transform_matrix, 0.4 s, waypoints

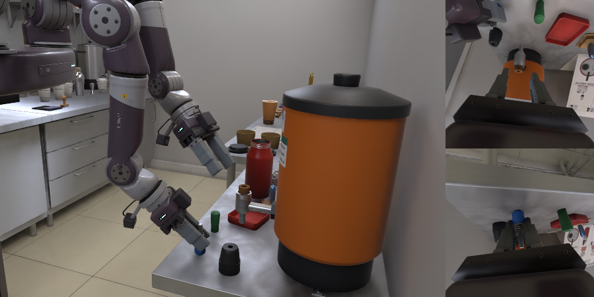R 472 -209 33, 70 -3 -71, 5 100 0, 23. L 515 -144 180, 56 -41 -72, 60 80 1, 46. Base. Camera 434 -897 430, 11 96 -27, 99 -10 4
right matrix: -0.712 0.050 0.700 0.472 0.038 0.999 -0.032 -0.209 -0.701 0.004 -0.713 0.033; gripper: 0.023
left matrix: -0.571 0.598 0.562 0.515 0.433 0.801 -0.413 -0.144 -0.697 0.008 -0.717 0.180; gripper: 0.046
base: 0.000 0.000 0.000

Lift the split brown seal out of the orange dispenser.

right matrix: -0.712 0.051 0.700 0.472 0.039 0.999 -0.033 -0.209 -0.701 0.004 -0.713 0.032; gripper: 0.016
left matrix: -0.571 0.598 0.562 0.563 0.433 0.801 -0.412 -0.179 -0.697 0.008 -0.717 0.149
